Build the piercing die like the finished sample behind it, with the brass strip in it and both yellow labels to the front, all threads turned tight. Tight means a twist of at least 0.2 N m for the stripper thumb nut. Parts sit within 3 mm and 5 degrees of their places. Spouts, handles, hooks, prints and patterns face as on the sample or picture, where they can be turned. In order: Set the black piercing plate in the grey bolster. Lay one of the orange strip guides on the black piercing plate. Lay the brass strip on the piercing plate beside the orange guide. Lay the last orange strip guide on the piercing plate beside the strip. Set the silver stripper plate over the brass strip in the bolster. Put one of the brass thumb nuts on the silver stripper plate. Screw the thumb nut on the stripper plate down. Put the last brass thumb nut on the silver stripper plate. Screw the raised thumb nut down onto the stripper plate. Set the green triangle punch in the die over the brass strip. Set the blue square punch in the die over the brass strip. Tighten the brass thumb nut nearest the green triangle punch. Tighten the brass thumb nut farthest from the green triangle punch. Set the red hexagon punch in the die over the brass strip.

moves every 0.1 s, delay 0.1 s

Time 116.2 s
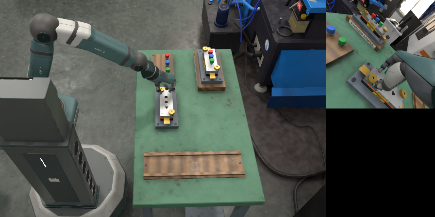C553 R505772486499600500599501513017t508523624i515568625m506544574e403672468

R486500516t510508499
R466500499t506511499
R474499486500502500500t501503500
R499500481500505500500t498500500
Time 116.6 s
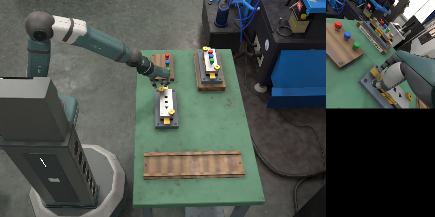C553 R498772492500600500598500519016t517525624i515569626m506544574e398671468

R506501476500506501500i499499499
R500500470500506501500i498499499
R514500479500505501500i499491498
R534501496500502500500i500488498
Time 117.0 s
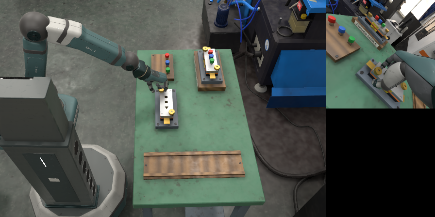C553 R497771484500600500599500512020t515525624i515577626m506544574e396670467

R526502511500498500500i500496499
R502501520500495500500i500500501
R495498526500494499500
R500499528500494499500t508502501
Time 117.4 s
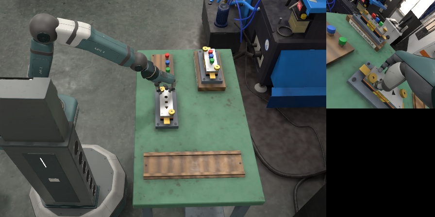C553 R505772486499600500599501513018t508523624i515568625m506544574e403672468

R486500516t510508500
R466500499t506511499
R474499486500502500500t501503500
R500499482500504500500t498500500
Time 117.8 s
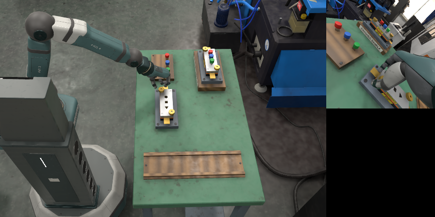C553 R498772492500600500598500519016t517525624i515569626m506544574e398671468

R516501487500504501500
R515501491
R508501496i498497499
hold
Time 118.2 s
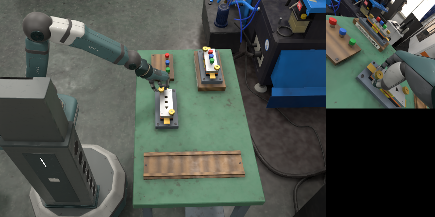C553 R500772487500600500599500515017t515525625i515570626m506544574e399671468

R500500499i500499500
hold
R501500500
R505500501
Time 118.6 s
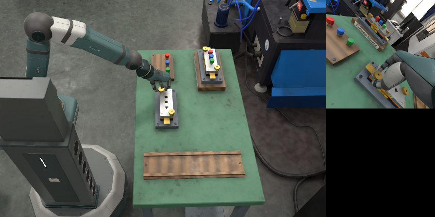C553 R501772487500600500599500515016t515525624i515569626m506544574e400671468

R508500503
R510500513500497500500
R508500521500495500500
R489500514
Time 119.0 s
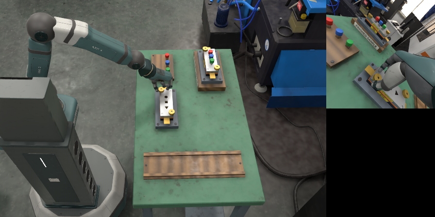C553 R503772489500600500599500516021t514520625i515569626m506544574e402672469

R471500500t501506499
R478498487500502499500t500502500
R499500480500505500500
R504501475500506501500t500499500i500500499
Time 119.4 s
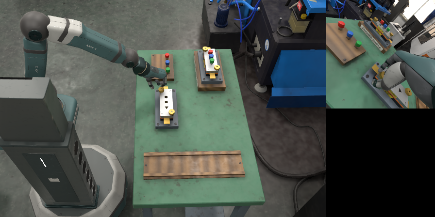C553 R496771490500600500598500518016t515525624i516569626m506544574e397671468

R498501472500506501500
R510500481500504500500i499492499
R529500496i500490499
R523501510500498500500i500497500
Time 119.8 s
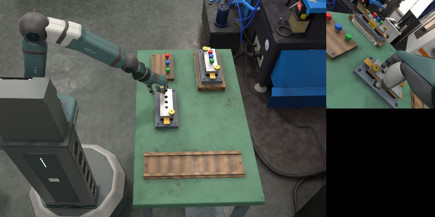C553 R499771482500600500599500511018t515525624i515571625m506544574e398671467

R502501520500495500500
R496499527500494500500t501501500i500501500
R501500528500494500500t505503500
R489500516t506507500
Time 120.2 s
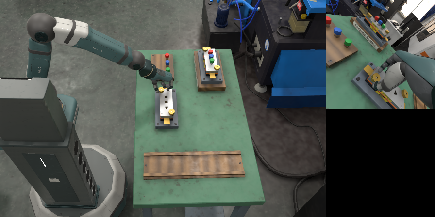C553 R504772488500600500599500516021t511519625i515568625m506544574e403672469

R471499500t504508499
R478498487500502499500t501502500
R499500480500505500500t499500500
R504502476500506501500t498499500
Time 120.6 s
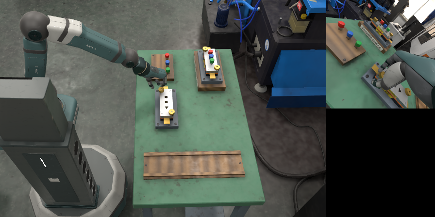C553 R497771490501600500598499518015t517526624i517569625m506544574e397671468

R498501471500506501500
R510500479500505500500
R528500495500502500500i500490499
R523501511500498501500i500497500
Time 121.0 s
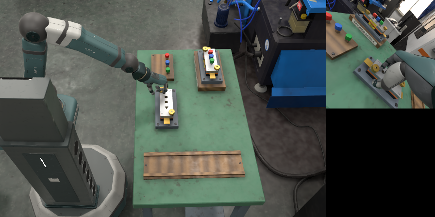C553 R499771482500600500599500511017t515525624i515571626m506544574e398671467

R501501518500495500500
R488499514i500501500
R489500507t506501500
R495500501t505502500
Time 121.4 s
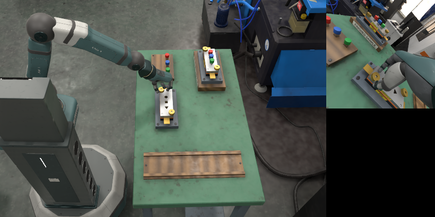C553 R503772487500600500599500515018t512523624i515568626m506544574e401672468

Rt502501500
R499500500t499500500
Rt499500500
R500498500
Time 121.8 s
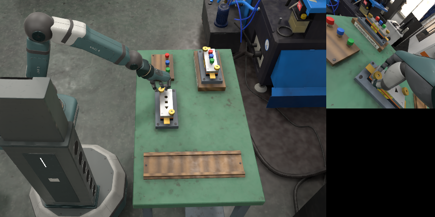C553 R501772487500600500599500515016t516525624i515569625m506544574e400671468

R500490500
R500481500
R499478500
R500482500
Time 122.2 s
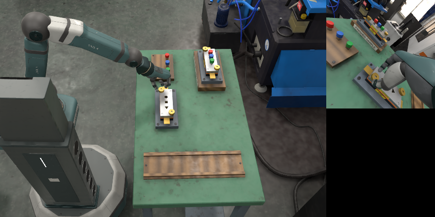C553 R501767487500600500599500515016t515525624i515569625m506544574e398671468

R500490500
hold
hold
hold
